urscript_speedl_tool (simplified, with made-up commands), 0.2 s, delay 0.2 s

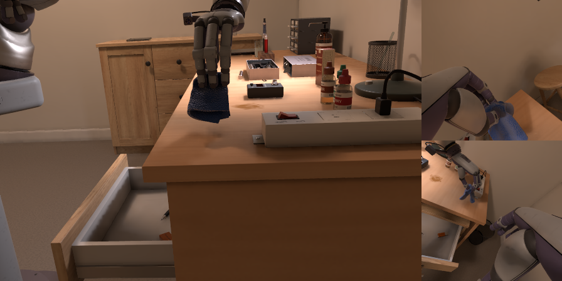R -337 -18 571, 0 100 0, 93 0 -36, 106, tips 16 -12 136, 28 115 137, 6 116 138, -18 116 134. L -9 104 610, -9 90 -43, 17 44 88, 3, tips 17 -47 134, 24 -66 138, 6 -66 137, -13 -61 134. Camera 942, -2 32 95, 100 5 0

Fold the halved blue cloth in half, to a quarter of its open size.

right: speedl(in_tool([0.000, 0.000, 0.000, 0.00, 0.00, 0.00]), a=5)
right: rq_move(0)
right: set_thumb([0.000, 0.000, 0.000])
right: set_index([0.000, 0.000, 0.000])
right: set_middle([0.000, 0.000, 0.000])
right: set_ring([0.000, 0.000, 0.000])
left: speedl(in_tool([0.001, -0.022, 0.014, 0.23, 0.02, -0.01]), a=5)
left: rq_move(255)
left: set_thumb([0.000, 0.000, 0.000])
left: set_index([0.000, 0.000, 0.000])
left: set_middle([0.000, 0.000, 0.000])
left: set_ring([0.000, 0.000, 0.000])
